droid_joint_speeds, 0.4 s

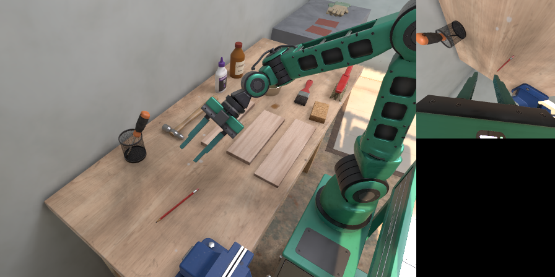R joints -30 1 -28 130 -47 14 106, 706 204 152, 32 71 -63, -89 0 -46, 46. Camera 343 614 751, 42 -57 -71, -81 -59 0

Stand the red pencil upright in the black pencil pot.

[0.00, 0.38, -0.14, 0.09, -0.45, -0.02, 0.72, 0.64]
